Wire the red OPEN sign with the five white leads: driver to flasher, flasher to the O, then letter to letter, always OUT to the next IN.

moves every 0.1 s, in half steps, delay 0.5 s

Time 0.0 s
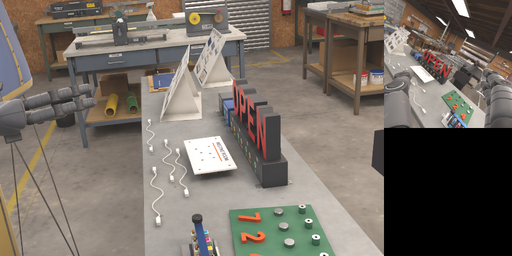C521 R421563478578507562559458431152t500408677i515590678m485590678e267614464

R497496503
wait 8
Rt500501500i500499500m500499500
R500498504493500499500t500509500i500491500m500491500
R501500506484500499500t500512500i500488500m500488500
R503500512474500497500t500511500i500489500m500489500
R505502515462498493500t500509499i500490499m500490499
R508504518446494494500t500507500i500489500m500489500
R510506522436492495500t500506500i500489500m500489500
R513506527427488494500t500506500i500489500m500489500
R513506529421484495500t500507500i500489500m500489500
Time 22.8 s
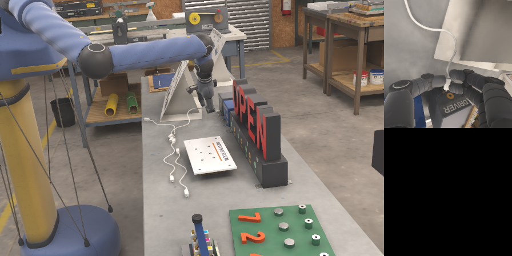C521 R501647703502587550474452584004t500485658i515511659m485512660e405562604

R459424444470484472500
R455418446469484470500
R453412451470482468500
R453408456470480468500
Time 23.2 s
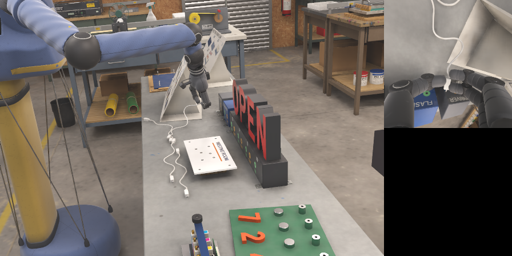C521 R495637688510592537462469587004t500485658i515511659m485512660e397550593

R456406458475482470500
R463404464480482472500
R472408469485480476500
R481414473488478479500
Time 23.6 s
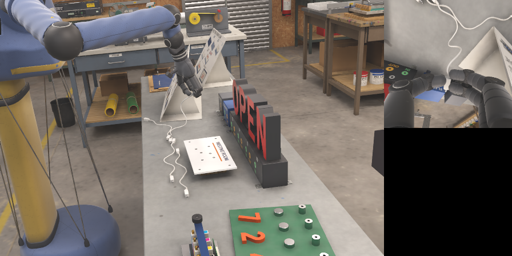C521 R487623677526595520450496586004t500485658i515511659m485512660e388542585

R494420478493478481500
R507428481497478484500
R519440484498478486500
R527450487496480486500
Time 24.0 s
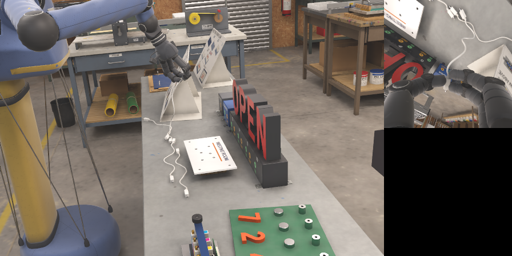C521 R478600665549587507440528575004t500485658i515511659m485512660e370530574

R532458492498482490500
R533468496497484493500
R533478496497488493500
R534484497496490495500
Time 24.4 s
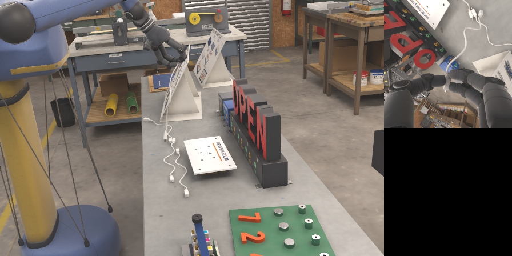C521 R478583660558580511433540562004t500485658i515511659m485512660e358523570

R532490498496492495500
R530496499496494495500
R522500499497496497500
R513498500
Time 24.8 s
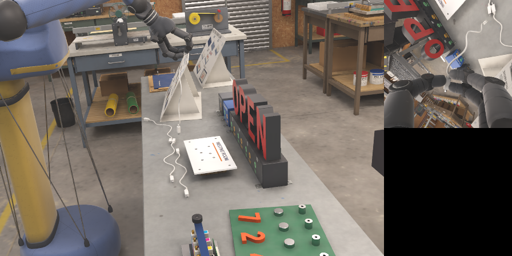C521 R486576658562577517428546552004t500485658i515511659m485512660e357522569

hold
R499496503499500498500
hold
hold
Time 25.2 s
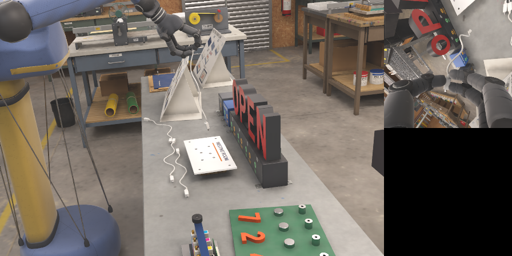C521 R493575657563576518427550546004t500485658i515511659m485512660e361524571

hold
hold
hold
hold
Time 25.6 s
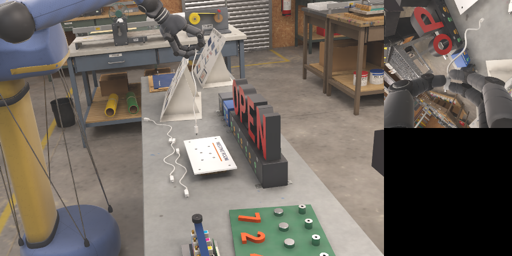C521 R495575657563575518427550545004t500485658i515511659m485512660e361524571

hold
hold
hold
R496498502
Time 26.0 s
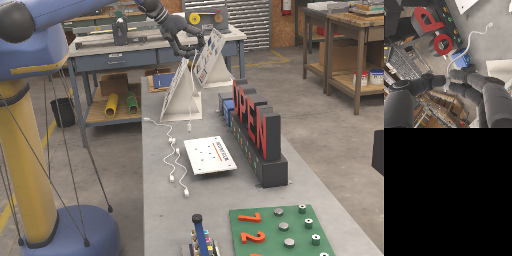C521 R495575657563575518427551545004t500485658i515511659m485512660e361524571

R496504502
R497514503
R497530508498500501500
R498546510498504501500
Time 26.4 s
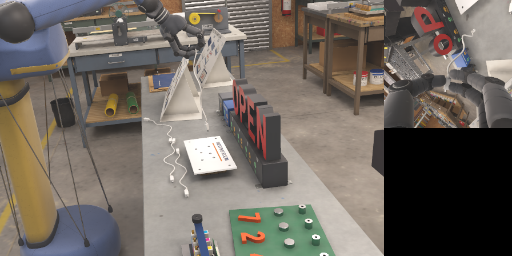C521 R495575657563575518427551545004t500485658i515511659m485512660e361524571

R499562516499508503500
R498574525498510505500
R496586535496516506500
R499590545496520506500e556542527
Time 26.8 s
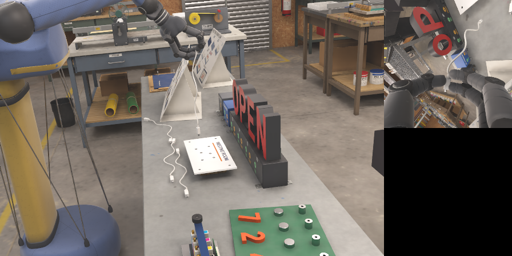C521 R495578657563575518427551545004t500485658i515511659m485512660e361525571

R500592553497524508500e572546537
R504588556500528509500
R506586561510530511500
R510582564519534513500
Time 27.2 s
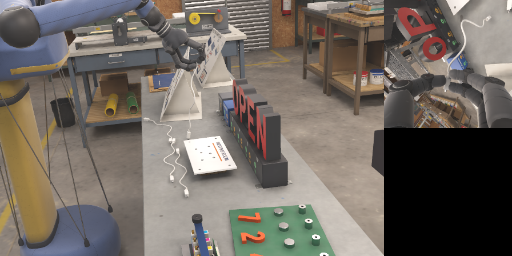C521 R495593661562578513428549550004t500485658i515511659m485512660e368532574

R514578564530536517500
R518576567540538519500
R519570569545538521500
R519564569547536525500
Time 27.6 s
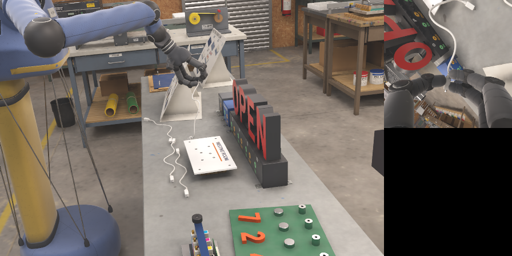C521 R496612670559581503434545560004t500485658i515511659m485512660e380540581

R519554564544530528500
R515548561539522532500e529534535
R511538561533512533500
R507530558528504531500
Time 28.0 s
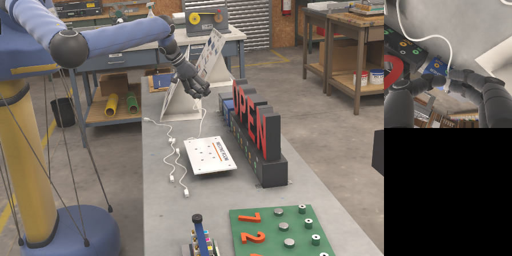C521 R499630684549587507450521584004t500485658i515511659m485512660e393552591

R504522551524498528500
R500516542521494526500
R499510536516492521500
R498508529512494516500
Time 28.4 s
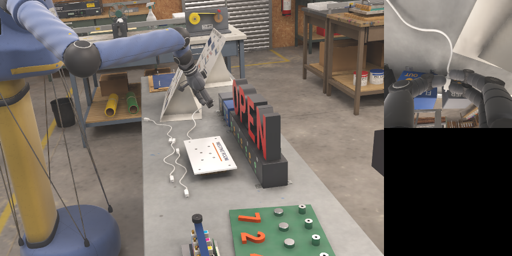C521 R503646701530591529473479594004t500485658i515511659m485512660e402563602

R498504521508496512500
R498502514506496508500
hold
hold
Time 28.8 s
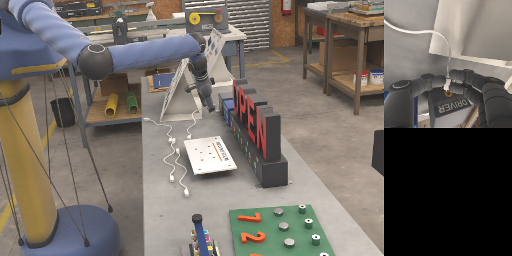C521 R504651711512589543478460589004t500485658i515511659m485512660e407567609

hold
hold
Rt500515491i500490495m500486493
R501496502500502500500t500516490i500489494m500485492
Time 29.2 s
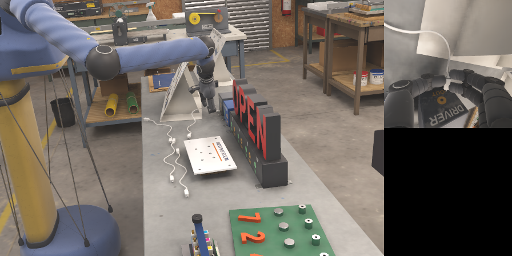C521 R504653716501586550479451584004t500485658i515511659m485512660e412569614

R506494499499504503500
R507494497499504503500
R507494497499504503500
R507494497499504503500
R508494498501504502500
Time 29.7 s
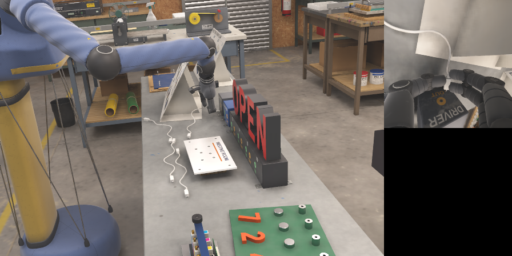C521 R504653716501586550479451585004t500485658i515511659m485512660e412569615

R509496500
R509496500
R508496503e512492508
R508496503e513484505
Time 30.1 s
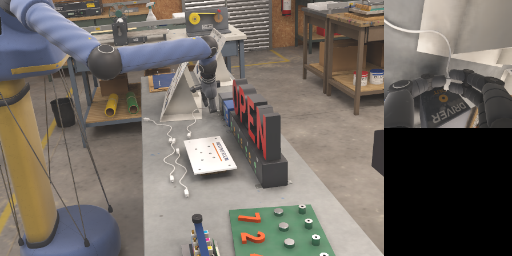C521 R506652715501587550482451585004t500485658i515511659m485512660e413569615

R508494503e511484504
R504496500e511486504
R505494502e509490505
R507494501
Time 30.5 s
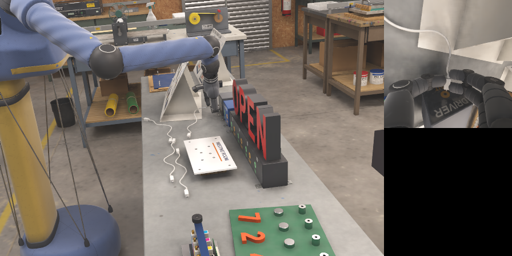C521 R508652714501586550484450585004t500485658i515511659m485512660e414569617

R510494502
R511494504
R511496504
R512496503
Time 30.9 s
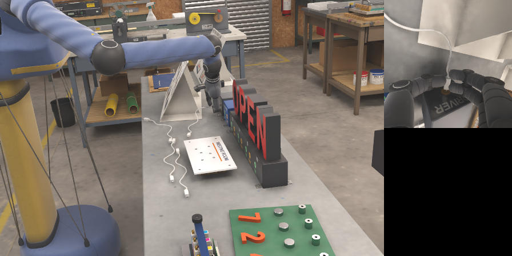C521 R510652714500586550484450585004t500485658i515511658m485512660e417565617

R512494503
R511494504
R511494504
hold
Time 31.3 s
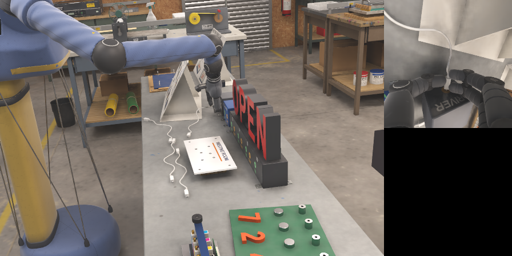C521 R511652714500586550484450585004t500485658i515511658m485512661e417565618

hold
R503494503
R496494502
R495494503
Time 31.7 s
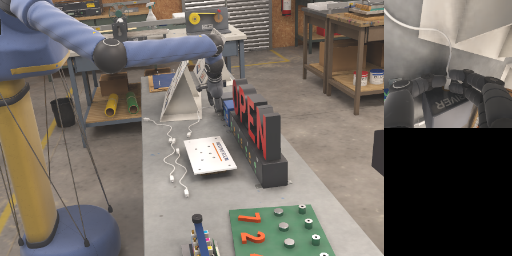C521 R512652714500586550484450585004t500485658i515511658m485512661e418565618

R492494502
hold
hold
R496494502
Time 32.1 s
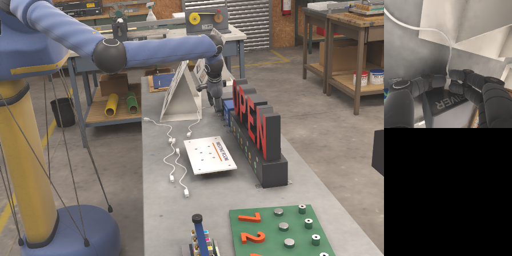C521 R512652714501586550483450585004t500485658i515511658m485512661e418565618

hold
hold
hold
Rt500517490i500489495
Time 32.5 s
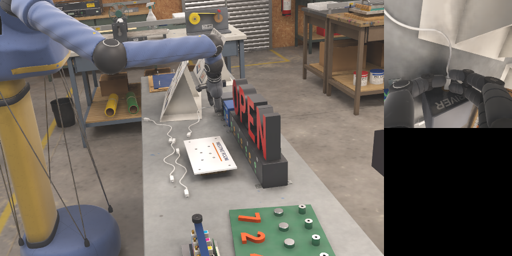C521 R512652715501586550484450585004t500485658i515511658m485512661e417565618

Rt500512492i500493496m500489493
Rt500502497i500502499m500499497
Rt500492501i500510501m500508499
Rt500490502i500512502m500510500
R496496502t500490501i500511502m500510500
Rt500496499i500505501m500506500
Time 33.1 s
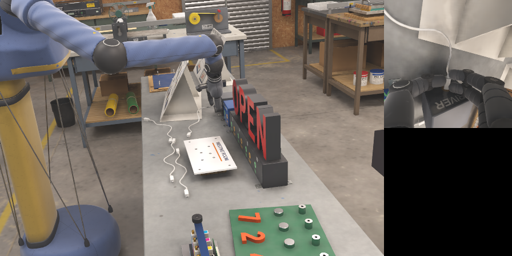C521 R512652715500586550484450585004t500485659i515511659m485512661e417564618

Rm500502500
hold
Rt500501500m500499500
hold
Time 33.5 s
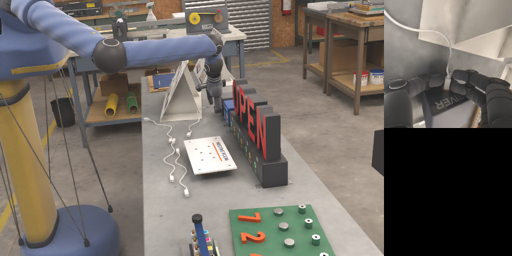C521 R511651714501586550484450585020t500478660i515520659m485520660e417564618

R496494500
R492492497
R488488492497504499500
R483482486495510498500
R475478474492518497500
R468478464489526496500
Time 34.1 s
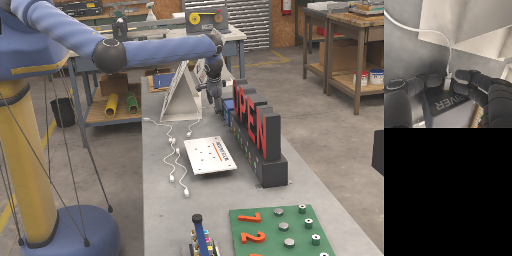C521 R511652714501586550484450585025t500476658i515523660m485523660e417565618

R459480450486538498500
R455482441484548499500
R454488433485556500500
R455496426484564503500
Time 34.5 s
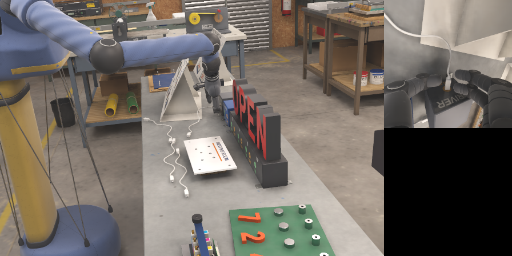C521 R509650712503587549487452587024t500476658i515523660m485523660e415564614

R455502422485568507500
R458504418488570508500
R460504419491572509500e476484478
R460504419494572511500
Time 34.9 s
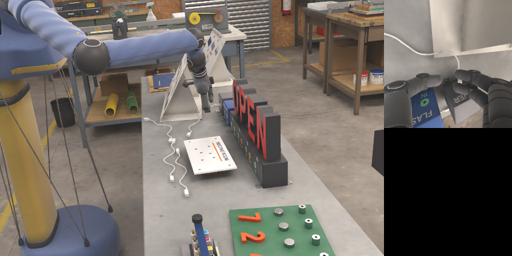C521 R502646701517592536511461592024t500476658i515523660m485523660e403561602

R463502420497572517500
R465502419497570521500
R473498431497560521500e514478502
R479496446496550520500e523460502
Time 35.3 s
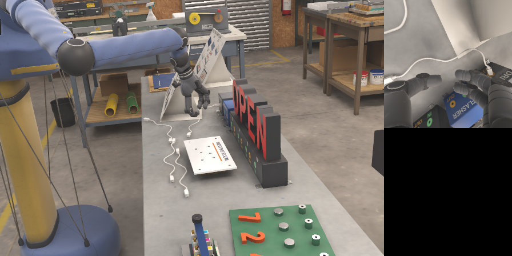C521 R492647680527595513563473573024t500476658i515523660m485523660e392557592

R483496453495544518500e525450502
R482496457495538518500e526448503
R483494459496534515500e524448504
R488494470496526511500e520458504
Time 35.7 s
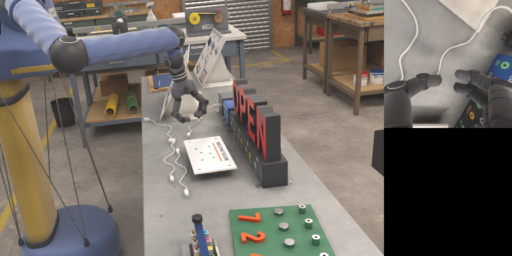C521 R484648662518598499594483530024t500476658i515523660m485522660e391553590

R492496484496516506500e516476506
R495496494497508503500
hold
hold
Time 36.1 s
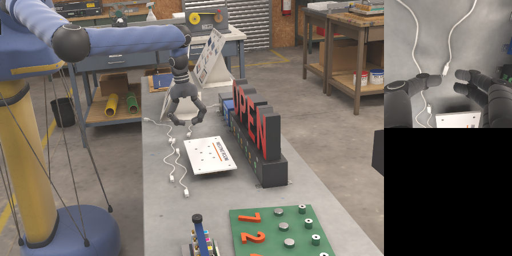C521 R480648652505600493600495502024t500476658i515523660m485522660e395545590

hold
hold
hold
R500498504
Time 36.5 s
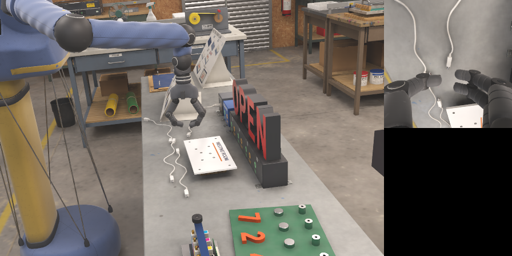C521 R479648647499600491599500487024t500476658i515523660m485522660e398538591

hold
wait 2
R498500505
R498506510500502500500e510496507
R499514518500506500500e515486508
